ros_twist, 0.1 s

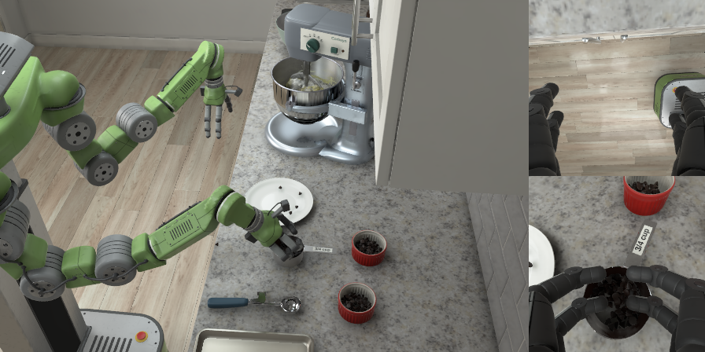R 715 11 50, 61 28 -74, 41 -91 0, 20, tips 19 -18 131, 18 18 131, -18 18 130, -18 -18 130. L 417 550 32, 3 1 -100, -9 -100 -2, 126, tips 18 74 147, 18 -74 147, -18 -74 147, -18 74 147. Camera 793 -962 1136, -11 74 -66, 99 12 -3

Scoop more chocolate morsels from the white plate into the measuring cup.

right_twist: {linear: {x: 0.011, y: 0.123, z: 0.046}, angular: {x: -0.04, y: 0.15, z: -0.11}}
right_gripper: {position: 0.020}
right_thumb: {thumb_x: 0.000, thumb_y: 0.000, thumb_z: 0.000}
right_index: {index_x: 0.000, index_y: 0.000, index_z: 0.000}
right_middle: {middle_x: 0.000, middle_y: 0.000, middle_z: 0.000}
right_ring: {ring_x: 0.000, ring_y: 0.000, ring_z: 0.000}
left_twist: {linear: {x: 0.000, y: 0.000, z: 0.000}, angular: {x: 0.00, y: 0.00, z: 0.00}}
left_gripper: {position: 0.126}
left_thumb: {thumb_x: 0.000, thumb_y: 0.000, thumb_z: 0.000}
left_index: {index_x: 0.000, index_y: 0.000, index_z: 0.000}
left_middle: {middle_x: 0.000, middle_y: 0.000, middle_z: 0.000}
left_ring: {ring_x: 0.000, ring_y: 0.000, ring_z: 0.000}
